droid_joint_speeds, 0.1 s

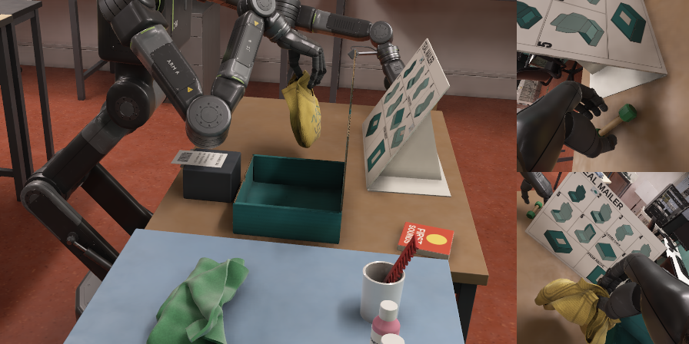R joints 45 26 -37 133 25 -108 43, 428 -106 977, 14 2 -99, 98 17 14, 0, tips 15 38 124, 22 54 126, 4 54 125, -12 48 122, -27 50 110. L joints 68 26 -61 40 91 -55 -68, 670 236 808, 18 9 -98, -44 90 0, 40, tips 15 -19 124, 21 -74 125, 4 -74 125, -13 -75 122, -28 -77 109. Torso joints 284. Base. Camera 547 -1661 1468, -13 89 -43, 99 16 3

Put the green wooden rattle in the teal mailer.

[0.00, 0.00, 0.00, 0.00, 0.00, 0.00, 0.00, 1.00, 0.000, 0.000, 0.000, 0.000, 0.000, 0.000, 0.000, 0.000, 0.000, 0.000, 0.000, 0.000, 0.000, 0.000, 0.000, -0.04, -0.06, 0.03, -0.13, 0.02, 0.04, -0.12, 0.58, 0.000, 0.000, 0.000, 0.000, 0.000, 0.000, 0.000, 0.000, 0.000, 0.000, 0.000, 0.000, 0.000, 0.000, 0.000, 0.000, 0.000, 0.000, 0.00]
